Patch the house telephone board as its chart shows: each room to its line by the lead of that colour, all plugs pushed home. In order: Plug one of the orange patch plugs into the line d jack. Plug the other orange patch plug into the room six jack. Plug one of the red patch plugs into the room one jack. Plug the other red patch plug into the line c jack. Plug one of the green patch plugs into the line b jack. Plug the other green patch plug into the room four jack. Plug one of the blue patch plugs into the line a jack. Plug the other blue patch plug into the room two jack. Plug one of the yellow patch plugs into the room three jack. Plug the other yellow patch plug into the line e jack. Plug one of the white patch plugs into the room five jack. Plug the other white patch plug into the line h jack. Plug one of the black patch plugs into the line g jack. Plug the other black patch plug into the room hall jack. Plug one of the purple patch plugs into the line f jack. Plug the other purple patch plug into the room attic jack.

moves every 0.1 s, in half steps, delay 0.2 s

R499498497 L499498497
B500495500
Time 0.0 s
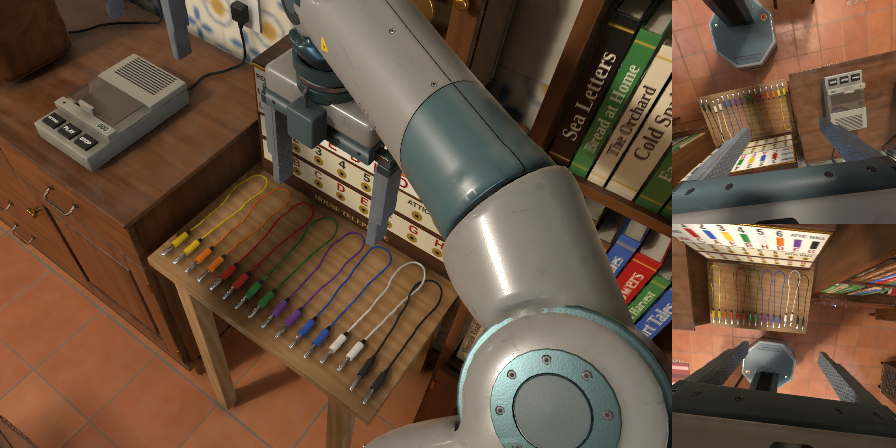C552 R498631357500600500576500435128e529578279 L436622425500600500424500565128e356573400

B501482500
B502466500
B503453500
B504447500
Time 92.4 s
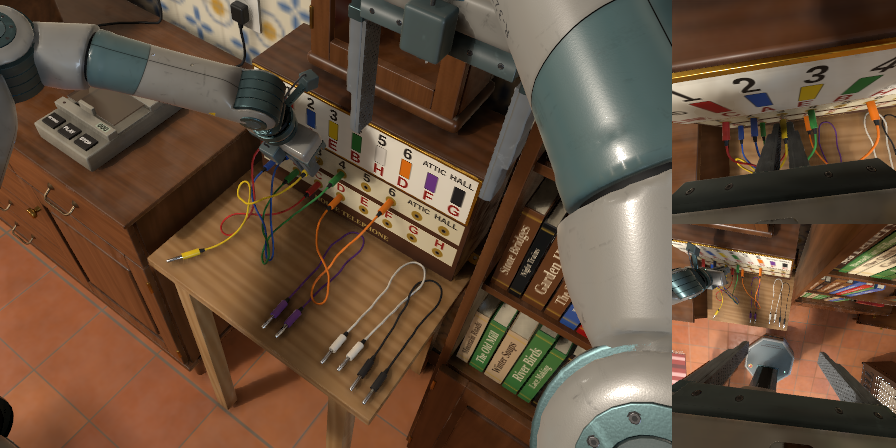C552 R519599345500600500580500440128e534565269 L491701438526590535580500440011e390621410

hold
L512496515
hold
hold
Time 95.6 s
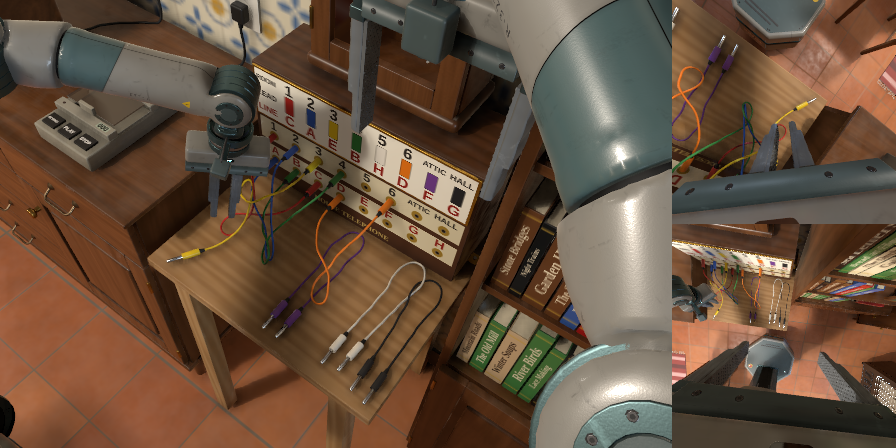C552 R520599345500600500580500440128e534565269 L451706413480598499402480499019e381620409

L440534484451604513500
L442540485450602511500
L449548487451592507500
L459552491454580506500e512542508
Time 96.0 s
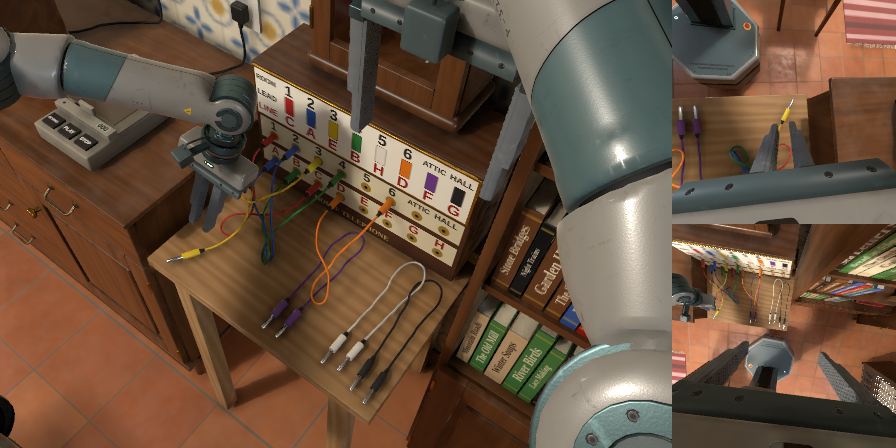C552 R520599345500600500580500440128e534565269 L440712410467594488426482565019e380628411

L471550492465558503500
L483544494478538501500
L493528496
L499514497496508501500
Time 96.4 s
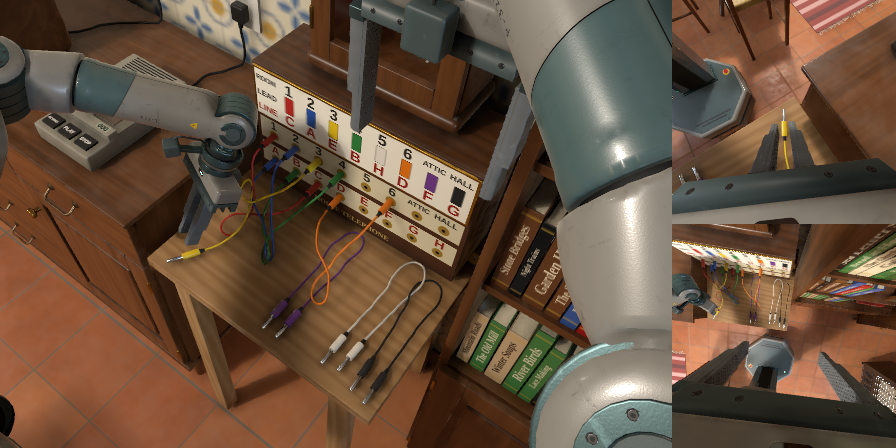C552 R520599346500600500580500440128e534565269 L434720409459589482456499590019e381634412

hold
L501498498500500500500
hold
hold
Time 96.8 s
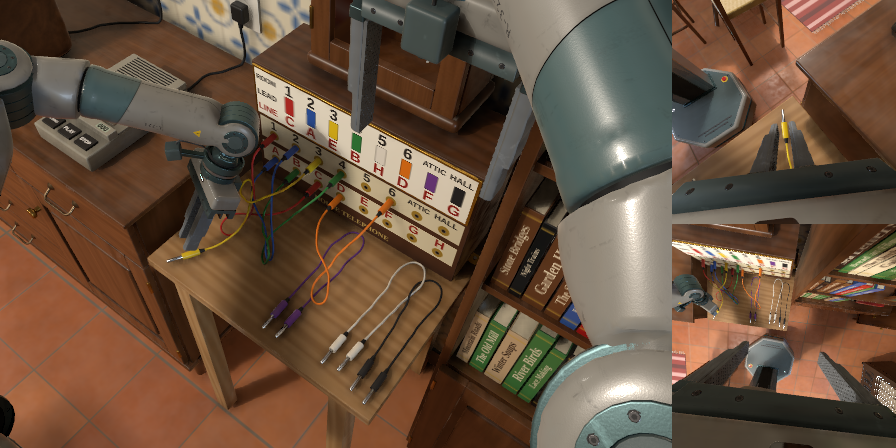C552 R519599345500600500580500440128e534565269 L434722409458589481460501592019e381635413

L499516497500504500500
L499536496500506500500
L499548496
L501544498
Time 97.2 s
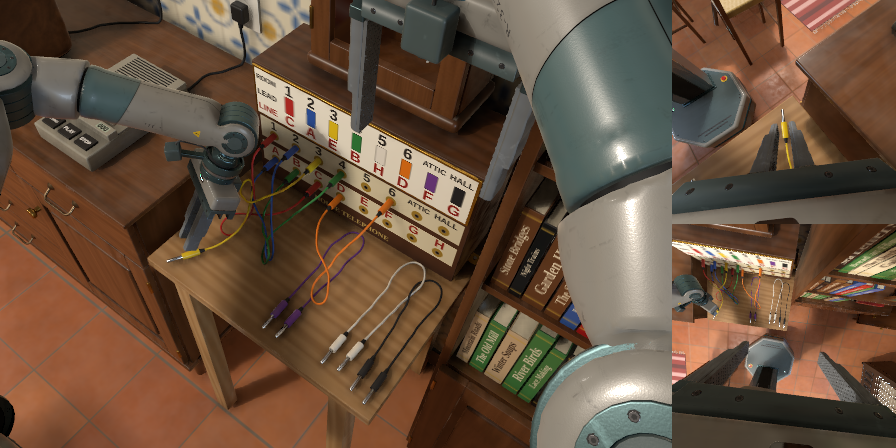C552 R519599345500600500580500440128e534565269 L434725409458589482461501592019e382637413

L499534497
L501522498
L499512497
hold
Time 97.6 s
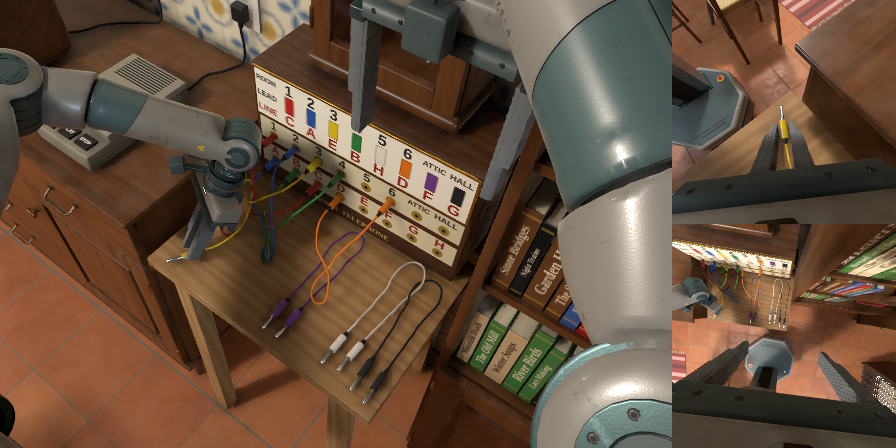C552 R520599345500600500580500440128e534565269 L434731409458589482462501592019e383640413

hold
L501498498500500500481
hold
hold
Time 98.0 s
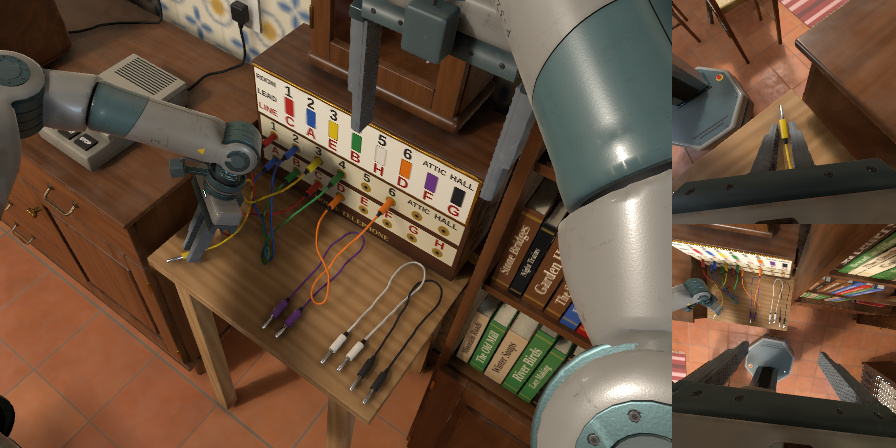C552 R520599345500600500580500440128e534565269 L434732409458589482462500593018e383641413

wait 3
L497474489502498501500
L496450475506492500500e489468496
L491430444522468499500
L487422418537442497500
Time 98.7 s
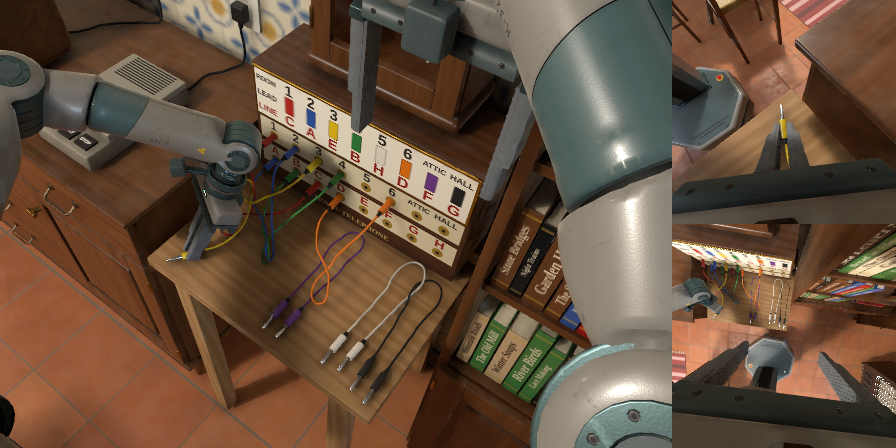C552 R520599346500600500580500440128e534565269 L434730408458589482462500592011e382639413

L496410410546418494500
L511398423549404491500
L527392444548396489500e477426482
L538392462547394486500e490422480
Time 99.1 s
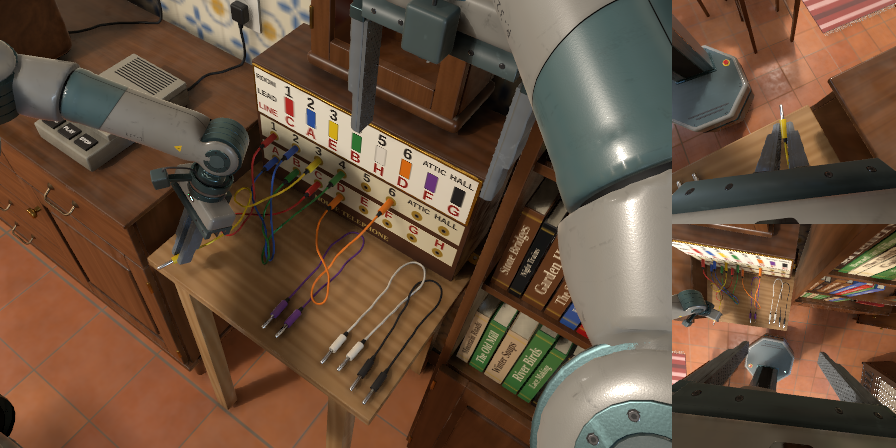C552 R519599345500600500580500440128e534565269 L432720398463592488440486579011e376632412

L550400477545392485500e503420480
L561408487542392482500
L573424495539390479500
L583436503535390476500
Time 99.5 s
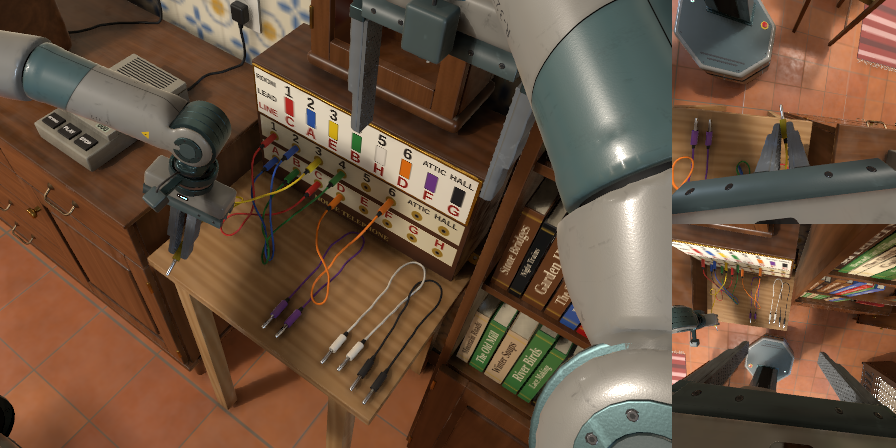C552 R520599345500600500580500440128e534565269 L438703391475597496407477527011e373619408

L592452510532390473500e545448485
L598460516529390470500e549452485
L601470519526390466500e551458485
L602476523525390464500e552466488
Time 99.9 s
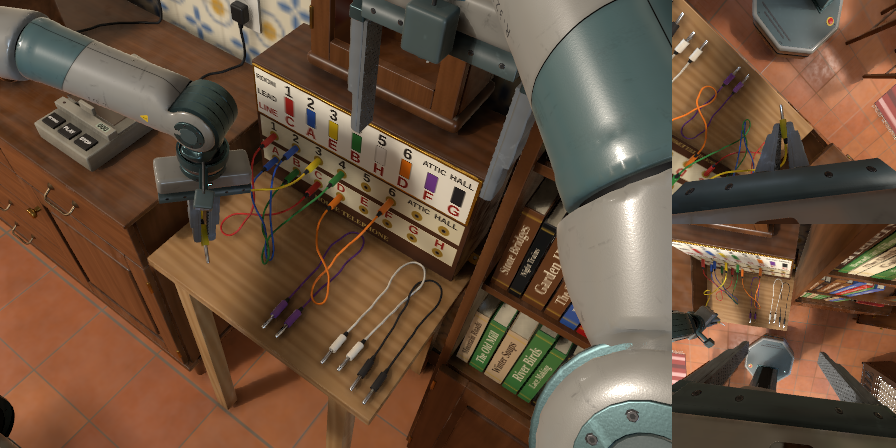C552 R519599345500600500580500440128e534565269 L450692391486599505408489463011e378610406

L601482525519390462500e552474490
L601486527518390460500e554478491
L602490528513392456500e556484491
L606492531509392453500e558488492
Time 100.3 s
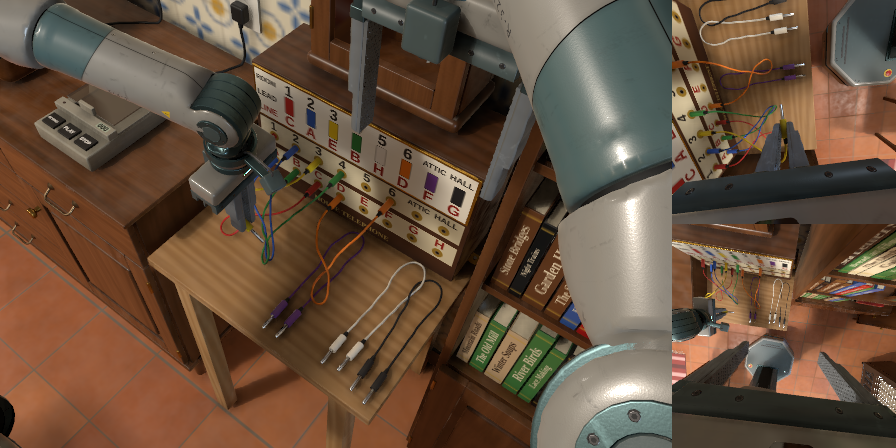C552 R520599345500600500580500440128e534565269 L467688395499599515447512416011e387603403

L609496534506394451500e561496493
L609502539503394448500e563504496
L610520543499394445500
L606542548497398444500
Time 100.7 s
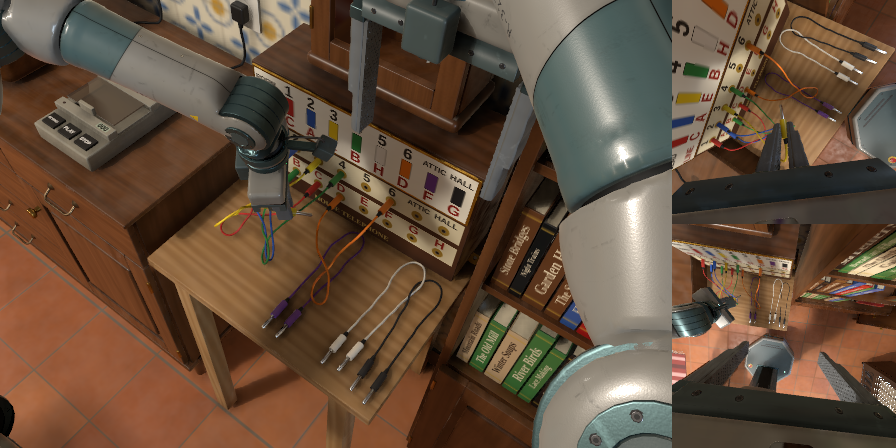C552 R520599345500600500580500440128e534565269 L484687401511596524509523403011e396600402

L589580549496410448500
L568612544496428456500e556580523
L543628535496454469500e547584522
L527624528
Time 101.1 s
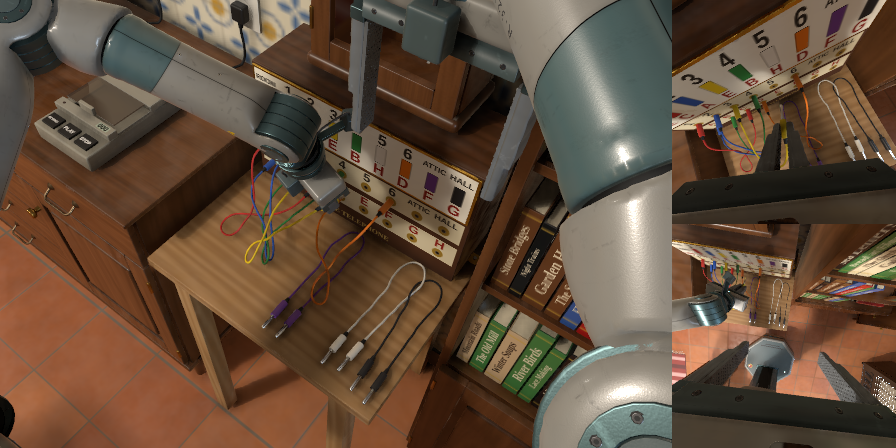C552 R520599345500600500580500440128e534565269 L501692408522592533565511425011e406605403

L516602520
L511576512501498498500
L506544508
hold
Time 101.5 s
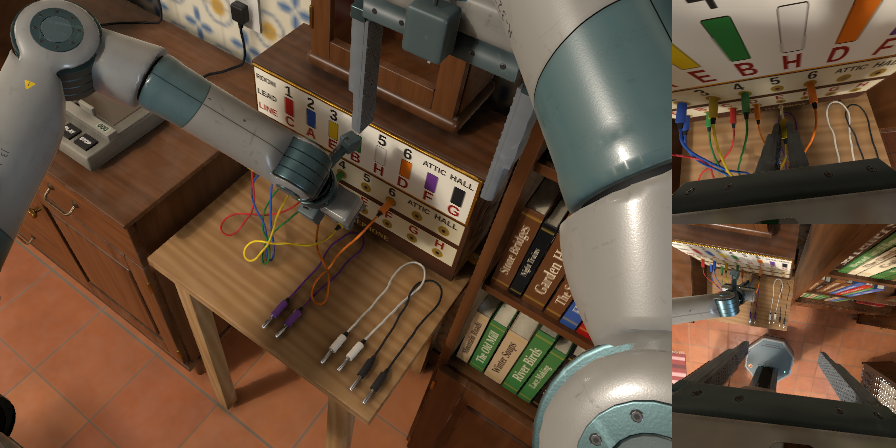C552 R520599345500600500580500440128e534565268 L508714414528589536580500440011e414619406

hold
hold
hold
hold
